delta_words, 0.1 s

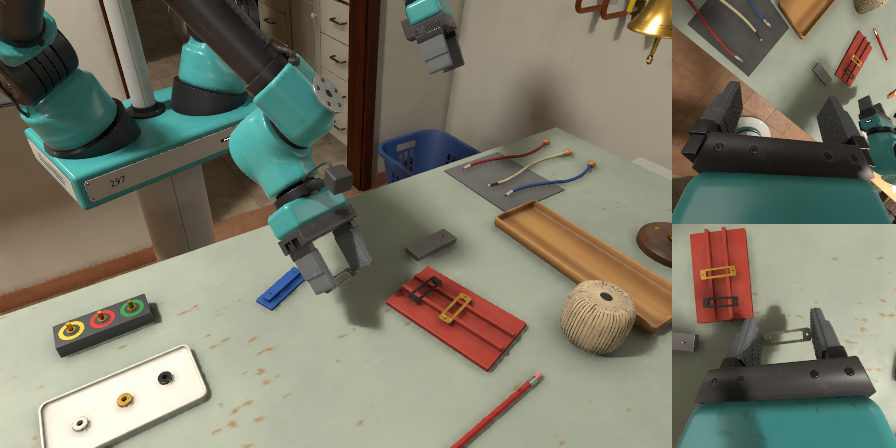R 7 411 436, 49 67 -56, -67 -11 -73, 60. L 187 269 797, 35 83 -44, -42 -29 -86, 94. Camera 1289, 0 61 79, 100 0 0

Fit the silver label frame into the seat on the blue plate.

R left 48 up 1 away 17 ccw 2 tipright 1 close 3 L right 0 tipaway 0
